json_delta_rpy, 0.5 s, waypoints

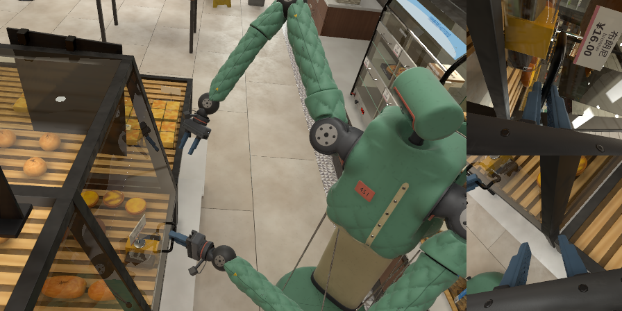R 350 -712 1036, 61 8 -79, 13 -99 0, 40. L 602 -482 911, 33 -94 -7, 5 -6 100, 10. Camera 1068 126 2019, -57 -47 -67, -70 71 10

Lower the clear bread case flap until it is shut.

{"right": {"position": {"x": 0.2, "y": -0.4, "z": 0.3}}, "left": {"position": {"x": 5.9, "y": -7.6, "z": -1.7}, "rotation": {"roll": -0.3, "pitch": -0.3, "yaw": 0.5}, "grip": 0.27}}
